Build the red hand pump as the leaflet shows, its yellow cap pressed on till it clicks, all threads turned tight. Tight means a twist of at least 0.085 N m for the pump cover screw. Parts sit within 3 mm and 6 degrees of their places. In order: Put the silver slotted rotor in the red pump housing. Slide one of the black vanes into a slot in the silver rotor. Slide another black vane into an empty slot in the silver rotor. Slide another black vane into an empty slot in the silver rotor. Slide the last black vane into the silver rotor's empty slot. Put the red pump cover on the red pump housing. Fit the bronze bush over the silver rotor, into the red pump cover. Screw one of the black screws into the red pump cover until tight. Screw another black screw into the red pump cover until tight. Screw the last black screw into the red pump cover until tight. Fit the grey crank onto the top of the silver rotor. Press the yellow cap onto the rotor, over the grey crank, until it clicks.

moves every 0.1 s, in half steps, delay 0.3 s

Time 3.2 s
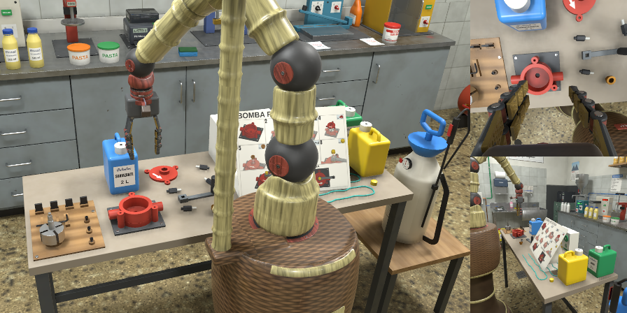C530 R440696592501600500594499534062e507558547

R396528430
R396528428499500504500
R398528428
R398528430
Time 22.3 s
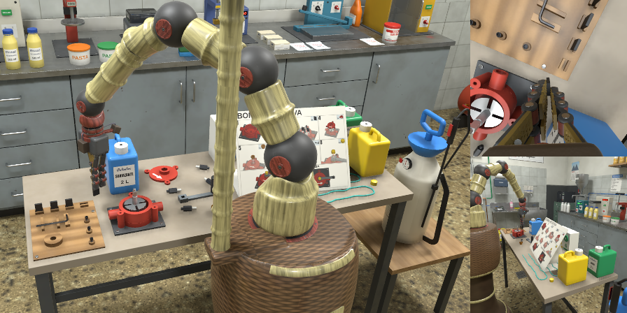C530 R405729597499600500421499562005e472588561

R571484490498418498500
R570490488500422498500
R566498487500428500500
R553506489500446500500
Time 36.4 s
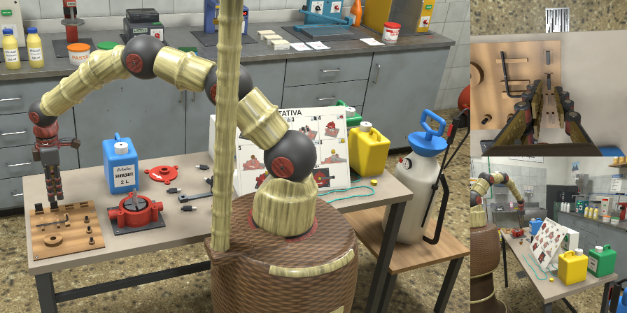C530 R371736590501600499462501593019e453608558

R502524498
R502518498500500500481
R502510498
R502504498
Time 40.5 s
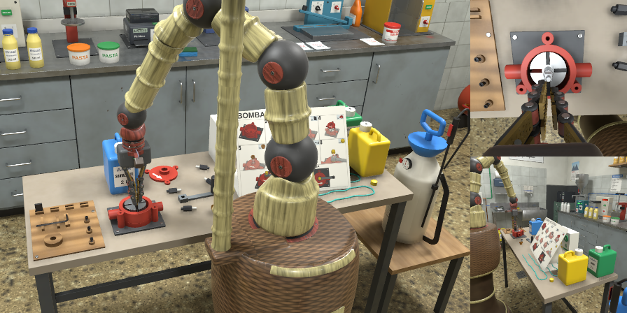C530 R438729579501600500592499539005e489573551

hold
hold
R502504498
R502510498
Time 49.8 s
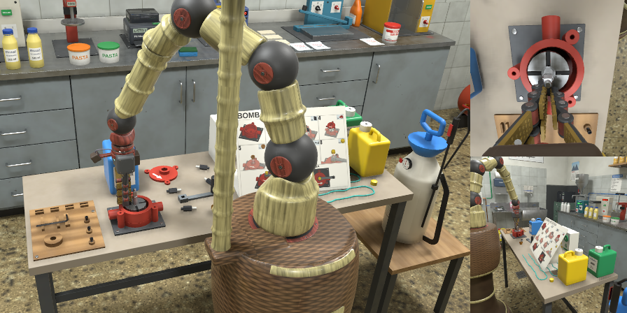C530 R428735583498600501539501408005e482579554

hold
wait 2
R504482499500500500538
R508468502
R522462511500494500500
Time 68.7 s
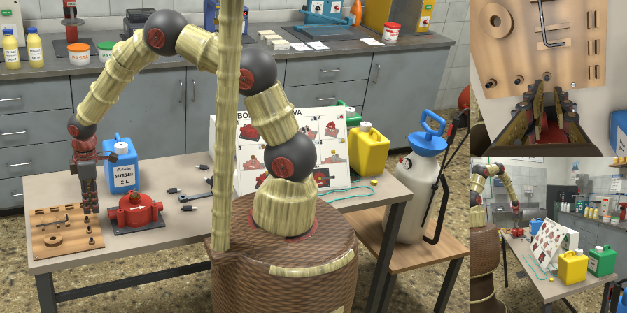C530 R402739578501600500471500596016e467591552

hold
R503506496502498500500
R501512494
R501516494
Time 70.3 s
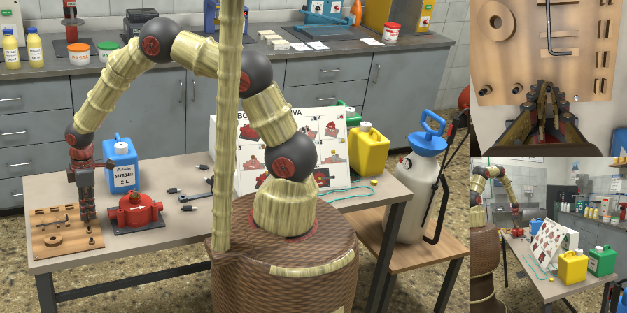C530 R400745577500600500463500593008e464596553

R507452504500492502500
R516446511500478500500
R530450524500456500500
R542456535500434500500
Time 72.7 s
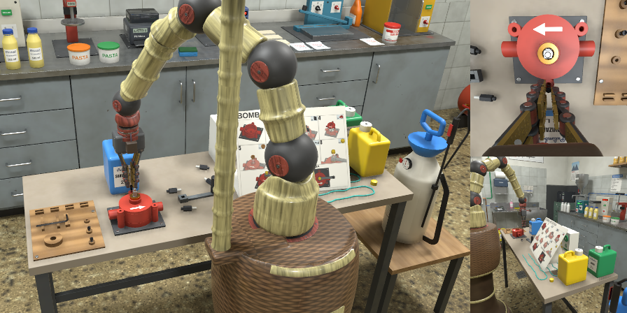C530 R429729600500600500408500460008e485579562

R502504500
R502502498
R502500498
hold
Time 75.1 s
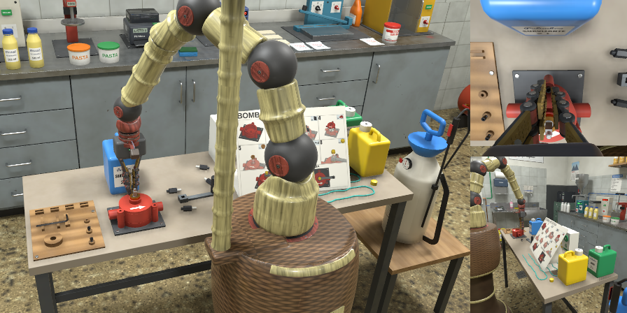C530 R430732598500600501595500531008e485580561

R498498498498628502500
R498498500500628502500
R498498500500628502500
R500498500500628502500
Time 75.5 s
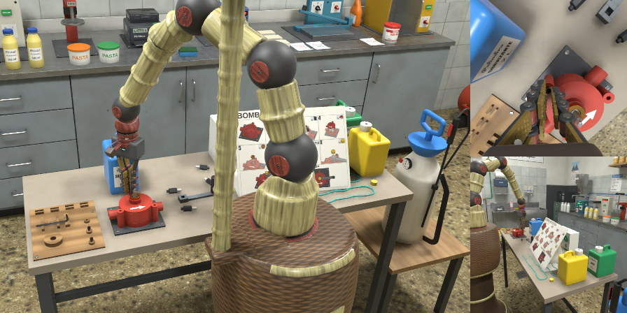C530 R429732598500600500585500447008e484580561

R500498502500620502510
R502498500500580500508
hold
R501496496500508502500
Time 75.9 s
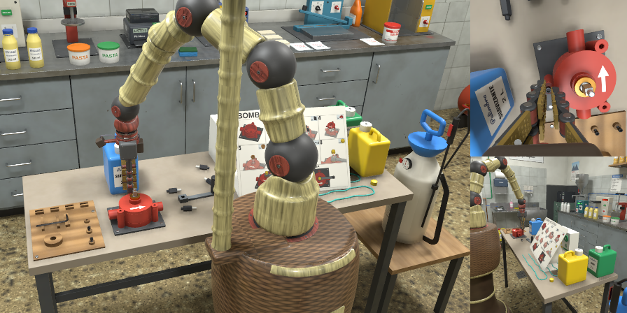C530 R429732598500600501514500401008e484581562

hold
R502498500
hold
hold
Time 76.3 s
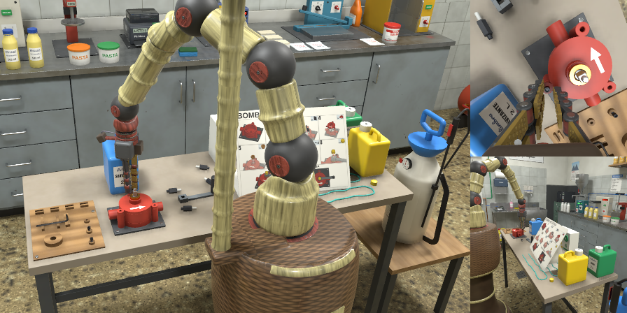C530 R428732598500600500489500401016e484581562

hold
hold
R503496496500452500500
R503496495500402500500
R506496493500376500500
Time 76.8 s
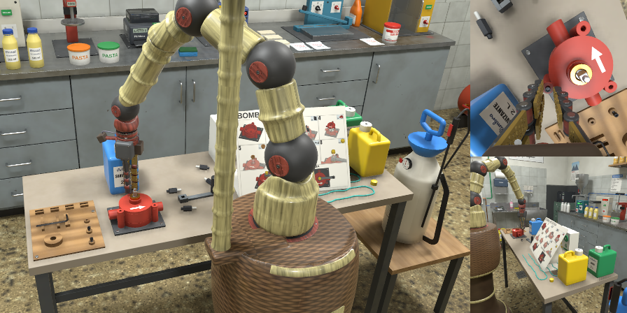C530 R429732599500600500489500401016e484581562

R506496493500374500500
R507496493500374498500
R507496495500374498500
R509496498500374500500
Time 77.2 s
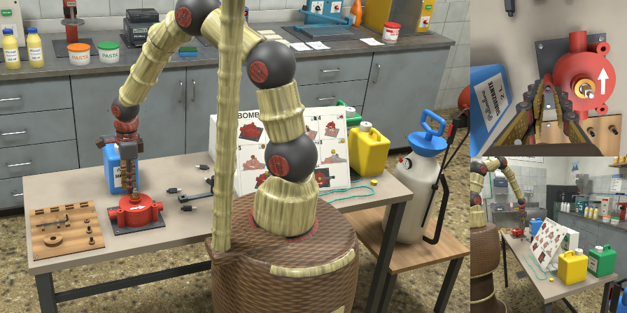C530 R429732598500600500540500408016e484581562

R508496500500374500500
R510496500500374500500
R508496500500374500500
R508496502500374500500
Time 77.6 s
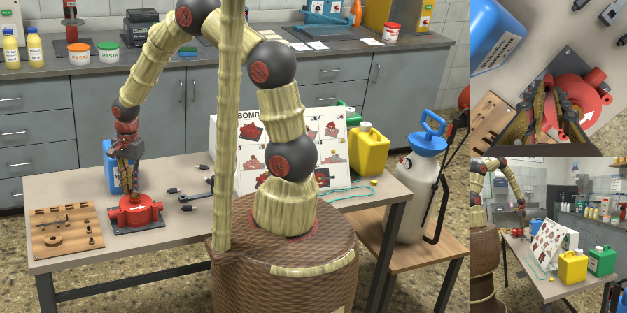C530 R430732597501600500592500461016e484580561

R505496503500372500500
R505496503500372498500
R505496503500374498500
R503496505500374500500
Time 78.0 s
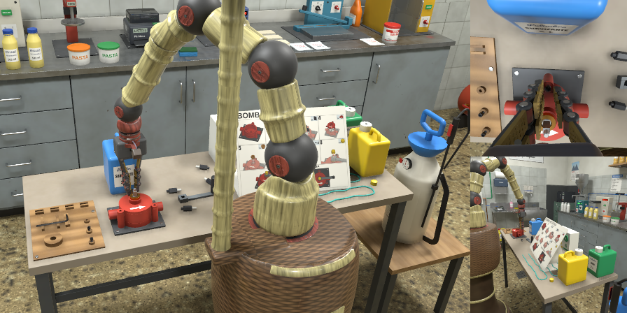C530 R431732597500600500584500555016e485580561

R503496505500374500500
R501496504500374500500
R501496504500374500500
R499496504500374500500
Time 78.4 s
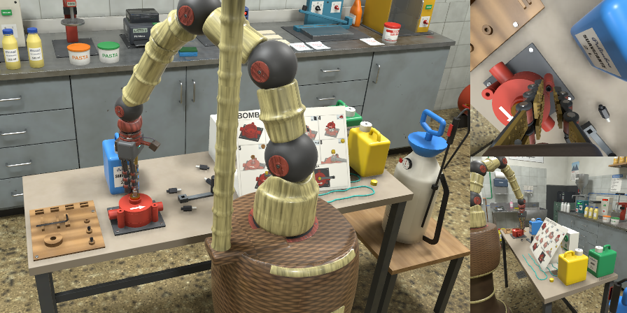C530 R431732598500600500512500599016e485580562

R499496504500374500500
R498496502500374500500
R496496501500374500500
R496498499502374500500
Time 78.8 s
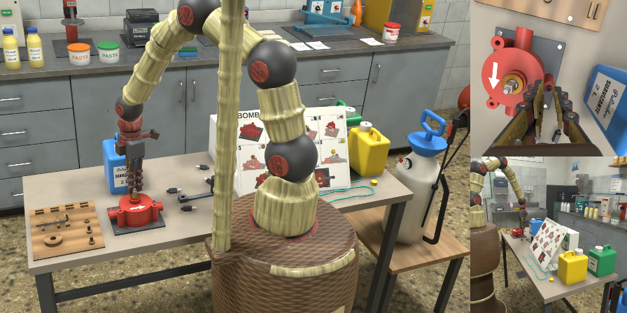C530 R431732600500600500432500573016e485580563

R496498497502382500484
R501498496500422500500
R500496498500466500500
hold
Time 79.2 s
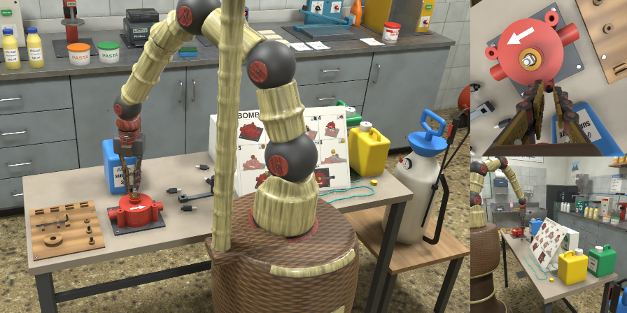C530 R430732600500600500400500495016e484581563

hold
hold
hold
hold
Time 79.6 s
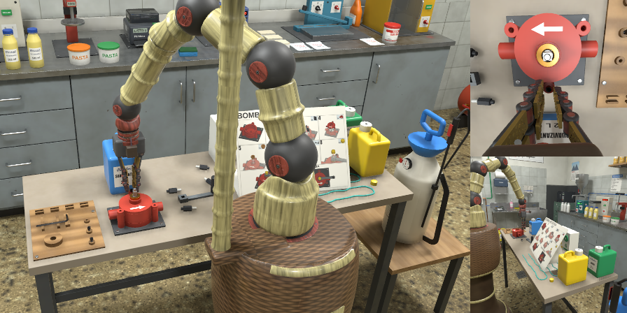C530 R429732600500600500408500461014e484581563

hold
hold
hold
hold
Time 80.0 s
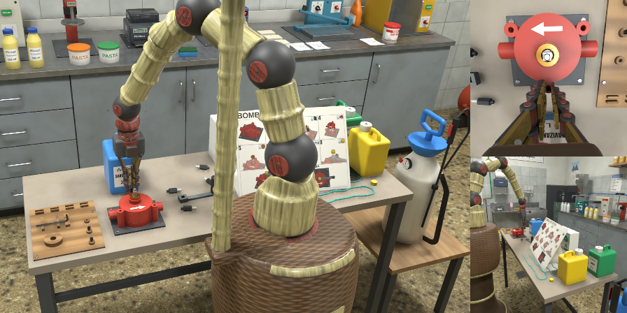C530 R429732600500600500408500461008e484581563

R506498499500548500500
R508498500500596500500
R511498498500624500500
R511498498500626500500
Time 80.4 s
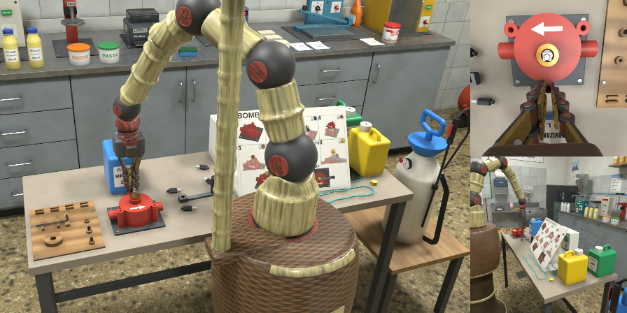C530 R429732600500600500408500461008e484581563

R509498496500626500500
R509498494500626500500
R507498493500626500500
R507498493500626502500
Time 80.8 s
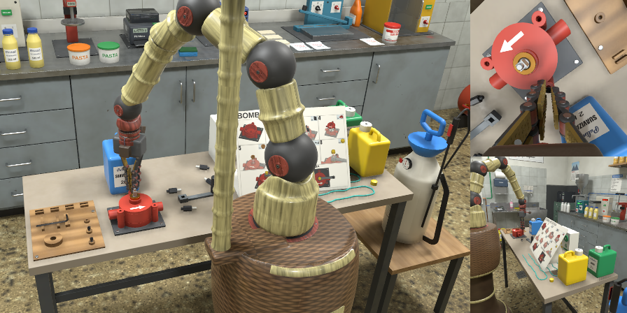C530 R430732600500600500406500533008e485580563

R506498493500626502500
R506498493500626500500
R504498493500626500500
R502498492500626500500
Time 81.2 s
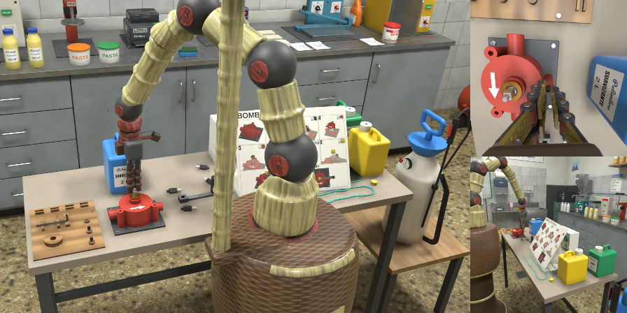C530 R431732599500600500465500593008e485580562

R502498492500626500500
R499498494500626502500
R499498494500626502500
R499498496500626502500
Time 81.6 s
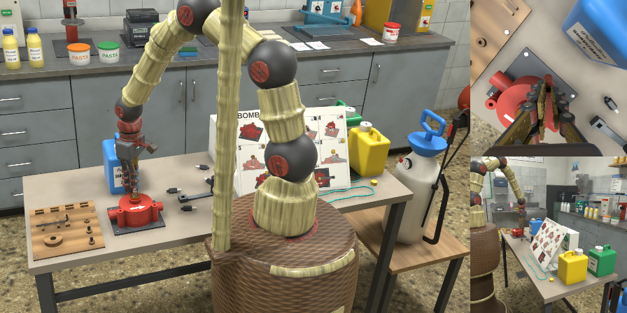C530 R431732598500600501549499587008e485580561

R498498498500626502500
R498498498500628502500
R498498500500628502500
R498498502500626502500
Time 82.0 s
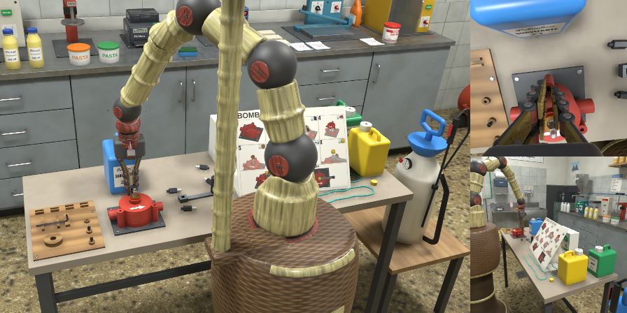C530 R430732597500600501598500519008e484580561

R500498502500626502500
R500498502500626502500
R501498504500626500500
R502498502500618500510
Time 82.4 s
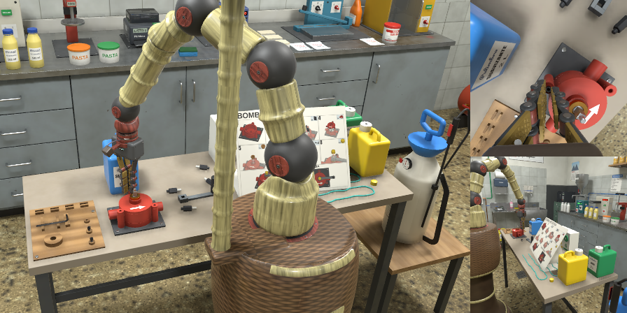C530 R429732598500600500578500437008e484581561

R504496501500578500508
R504496499500534502500
hold
hold
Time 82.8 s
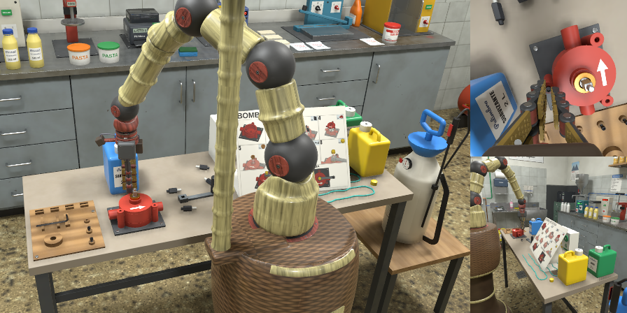C530 R429732599501600500504500400008e484581562

hold
hold
hold
hold
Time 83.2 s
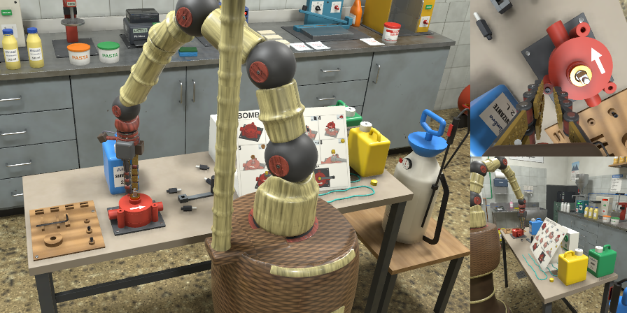C530 R429732598500600500489500401016e484581562

R503496496502452500500
R503496495502404500500
R504496493500376498500
R506496493500374498500
R505496495500372500500
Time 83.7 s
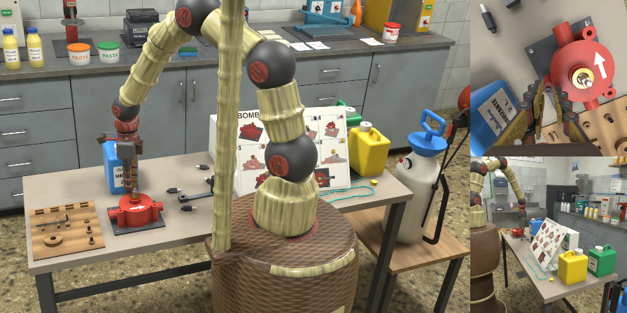C530 R429732598500600500509500400016e484581562

R509496496500372500500
R509496498500374500500
R509496498500374500500
R508496500500374500500
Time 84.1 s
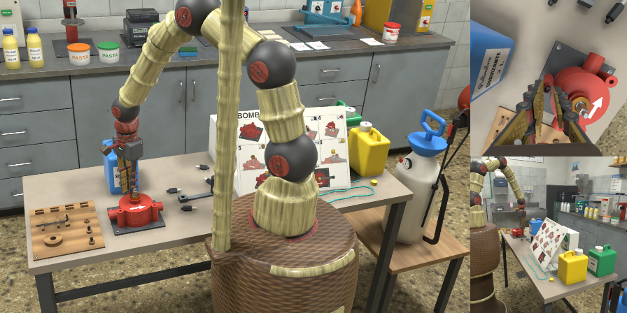C530 R429732597500600500582500443016e484580561

R508496502500372498500
R508496502500372498500
R506496501500374500500
R505496503500374500500
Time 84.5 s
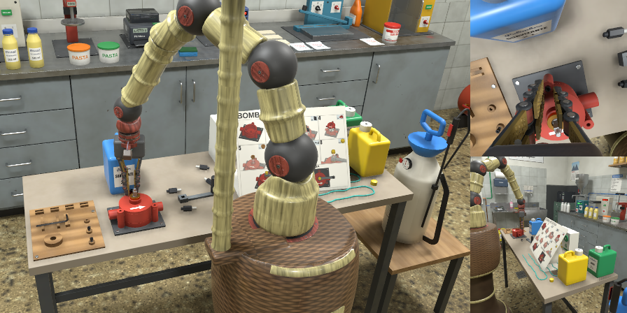C530 R431732597500600500597500526016e485580561

R505496505500374500500
R505496505500372498500
R503496505500372498500
R501496504500374500500
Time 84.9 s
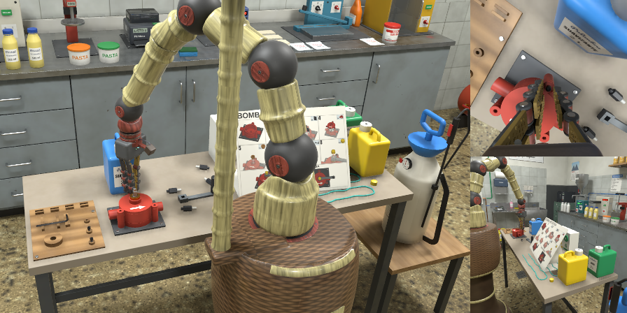C530 R431732598500600500542500591016e485580562

R499496504500374500500
R499498504500374500500
R498498502500372500500
R498496502500374500500
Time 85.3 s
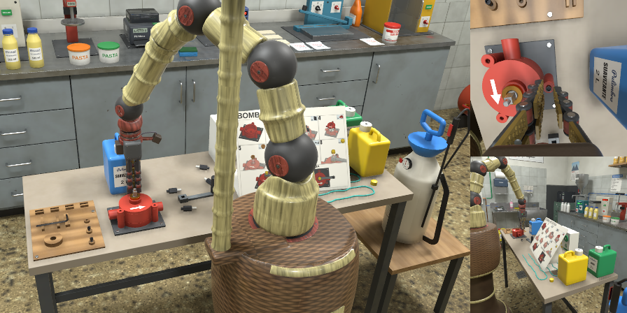C530 R431732599500600500457500591016e485580562

R498496502500374500500
R498496500500374500500
R496498497500380500484
R498496498500420500500
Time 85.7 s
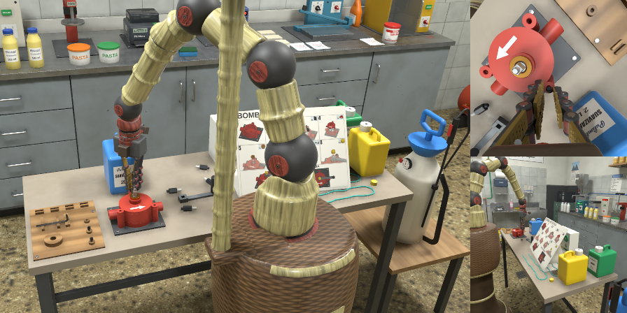C530 R430732600500600500403500526016e485581563

R500498498
hold
hold
hold
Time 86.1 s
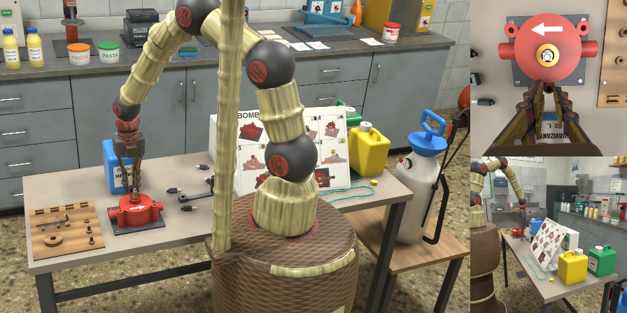C530 R430732600501600500409501459016e484581563

hold
hold
hold
hold
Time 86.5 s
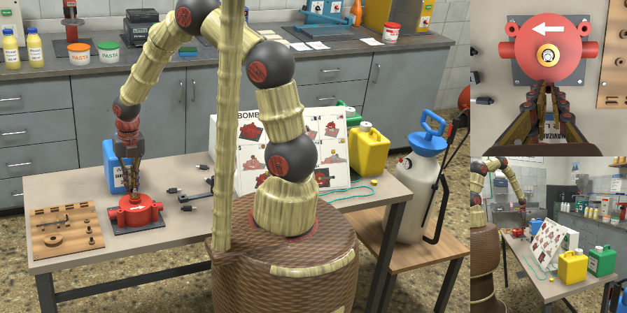C530 R429732600500600500409500459008e484581563

hold
hold
R506496499502548500500
R508496500502596500500
R510496500500624500500
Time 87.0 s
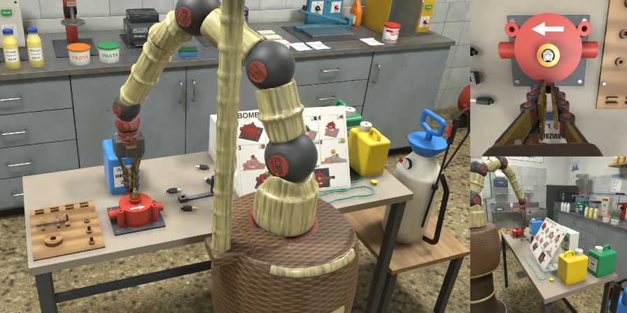C530 R429732600500600500409500459008e484581563

R511496498500626500500
R509496496500626500500
R509496496500626500500
R509496494500626500500
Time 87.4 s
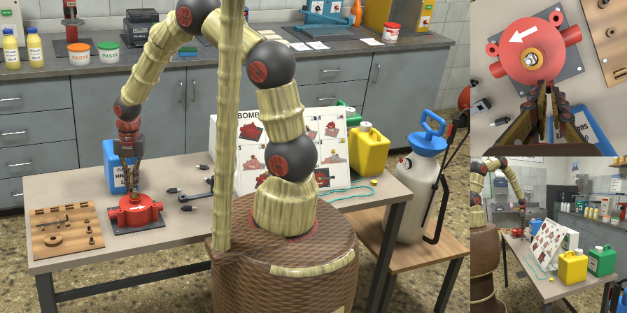C530 R430732600500600500401500510008e484581563

R507496493500628500500
R506496493500628500500
R506496493500626502500
R504496493500626502500
